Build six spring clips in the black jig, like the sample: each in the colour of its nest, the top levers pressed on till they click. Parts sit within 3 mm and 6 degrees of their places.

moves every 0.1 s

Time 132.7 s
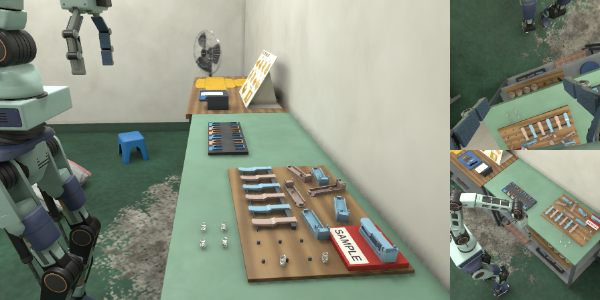C522 R427520437501600500506500600138e364427492

hold
B501499500
B505495501
B511490503
B517484505
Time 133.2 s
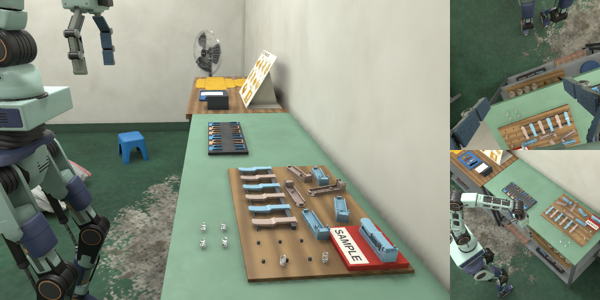C522 R429520435501600500505500600138e366427490

B521480506
B525475506
B529472507
B533469509
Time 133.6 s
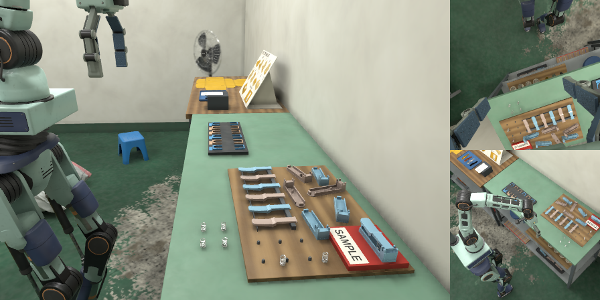C522 R439520427501600500504500600138e376427480

B535467510
B537465510
B538465509
B539464510
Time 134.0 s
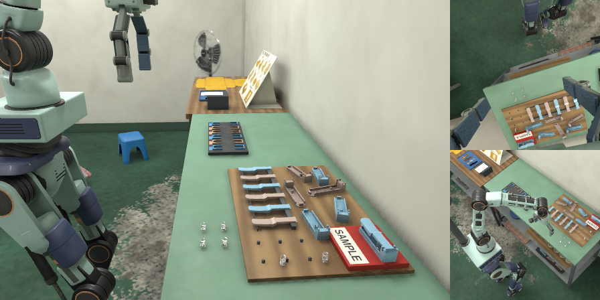C522 R456520415501600500501500600138e392427465

B538464510
B536465509
B535467509
B532470509
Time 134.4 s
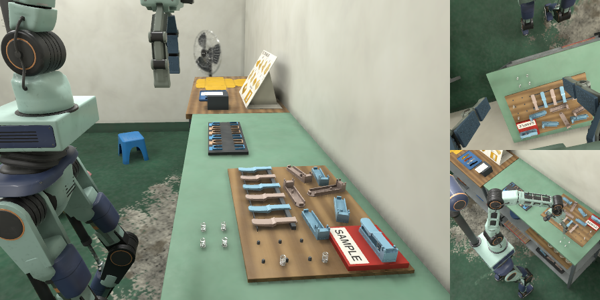C522 R474520402501600500498500600138e408427451

B528473508
B524477506
B520482505
B515486504
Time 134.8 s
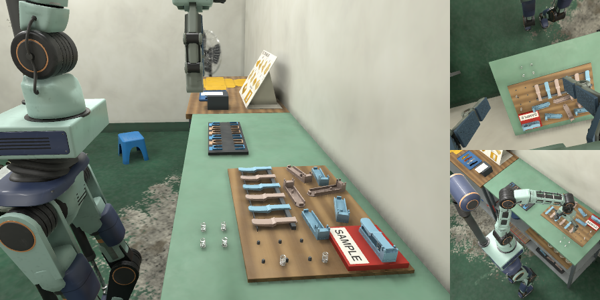C522 R489520393500600501495499600138e420427442

B510490503
hold
hold
hold
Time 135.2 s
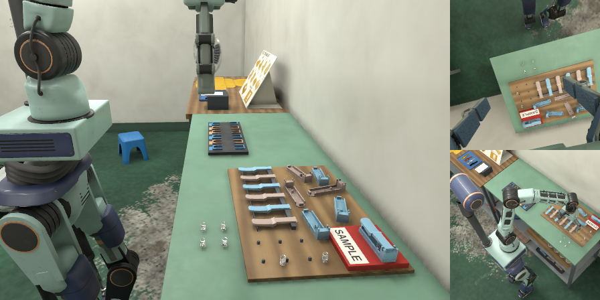C522 R492520391500600501495499600138e423427439

hold
hold
hold
hold
R501500500
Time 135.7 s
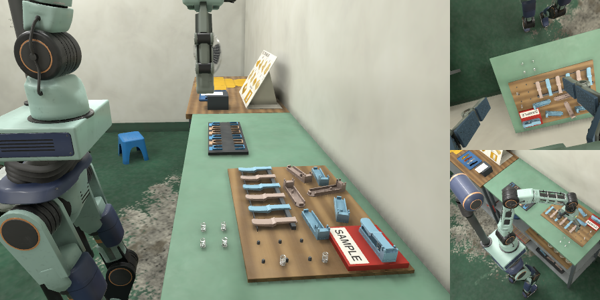C522 R492520391501600500495500600138e422427439

R505503500500502500500
R513508500499505500500
R524515500498509501500
R533523501497512501500e531512496
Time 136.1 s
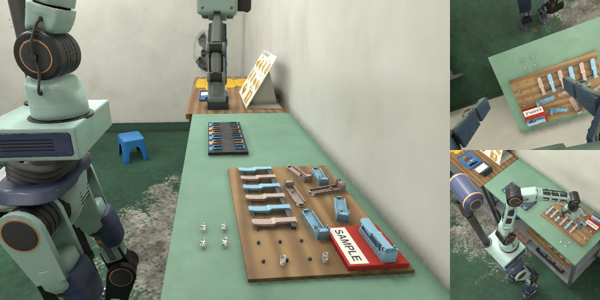C522 R499525391499600499505501600138e429429439

R540530503497515500500e535515493
R544537505498518499500e540520492
R546543509499519499500e542524492
R544548512500519498500e540527491
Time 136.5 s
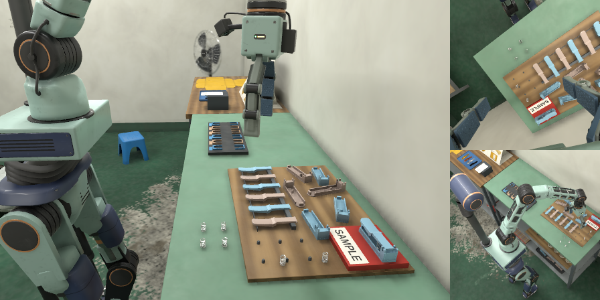C522 R518542394498600497531504595138e446438436

R540548513500519498500e535527491
R534544513501517498500e530526491
R527538512502514497500e523521492
R519529510502511497500e515516494
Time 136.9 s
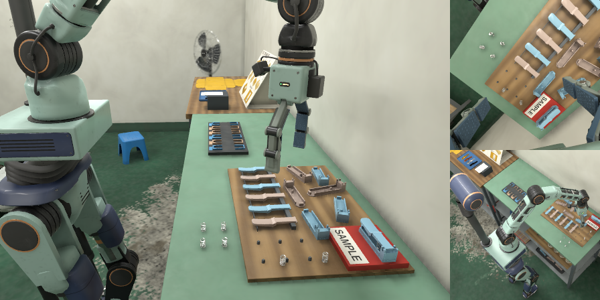C522 R532560400499600499553501585138e460449432

R510517507501507498500e508509496
R504506503e503503498
Re500499499
R500500500
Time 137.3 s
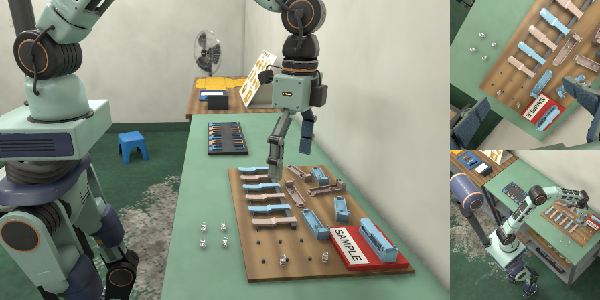C522 R533563401500600500557500582138e463452431

hold
R501499500500501500460
R506496501500507500460
R513495503499516499460
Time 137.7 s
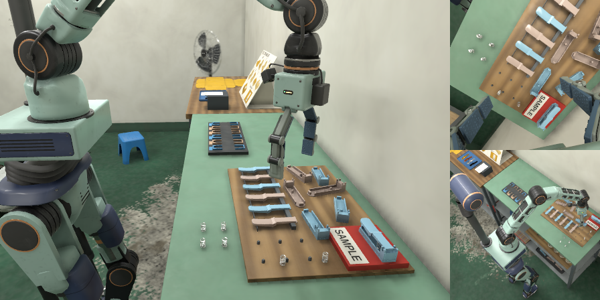C522 R534562401500600500560500580131e463452432

R525500507497524499460
R534509509497530499460
R531524507497533498460
R519537504497533497460
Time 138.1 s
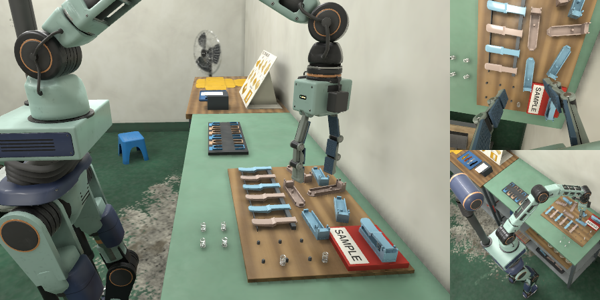C522 R547568404500600495591502542068e472461437

R509539502497530497460
R503533501497525497474
R501524500498515498500
R500516500
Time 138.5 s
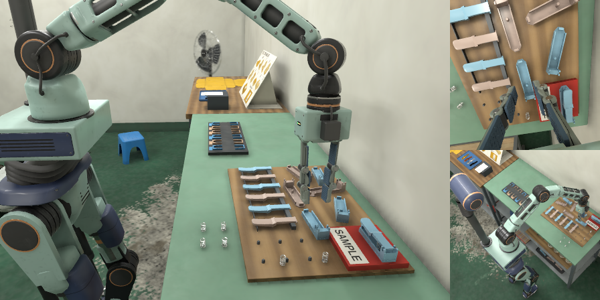C522 R549581405501600492599500512035e477470441

R500507499
R499503500
hold
hold
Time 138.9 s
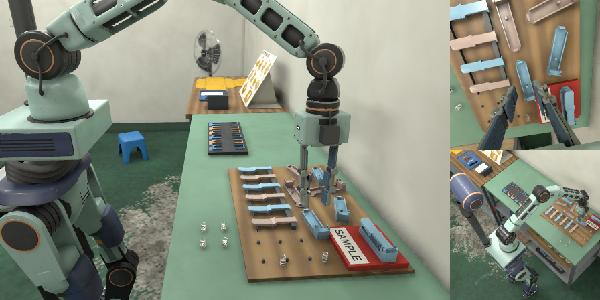C522 R549583405501600492599500513035e478471441

R501510500
R501521501500501500500
R501524501
R500521500
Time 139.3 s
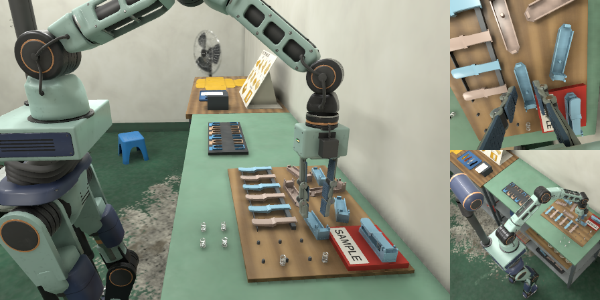C522 R549591405501600492599500512035e480475441

R500515500
R500510500
R500505500
hold
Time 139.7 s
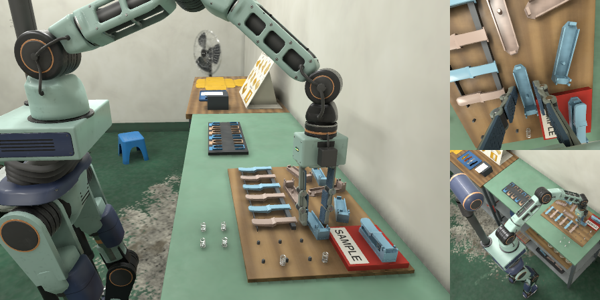C522 R549595405501600492599500512035e481478440

hold
R500500500
R500500500500500500465
hold
hold
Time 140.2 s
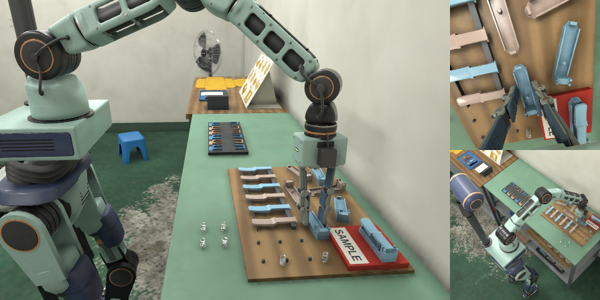C522 R549595405501600492599500512025e481478440

hold
hold
hold
hold
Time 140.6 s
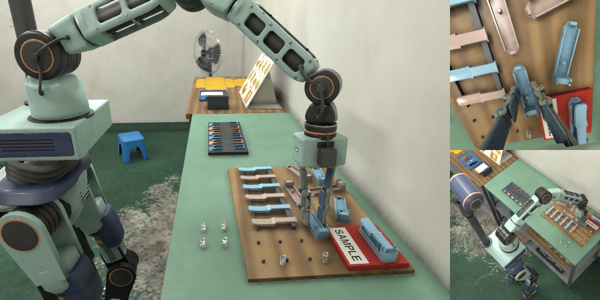C522 R549595405501600492599500512025e481478440

hold
R500491500
R500480502
R498471510
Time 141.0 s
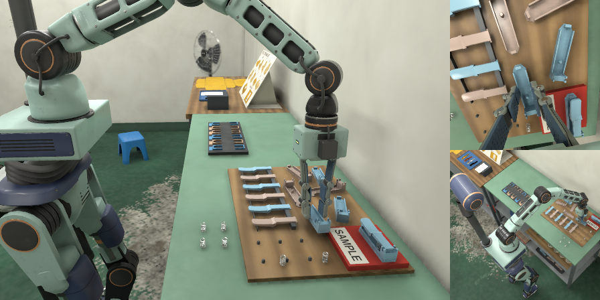C522 R549589406502600492599499512025e480475441

R494471521500499500500
R491481535499497500500
R488493546499496501500
R486500552500494501500
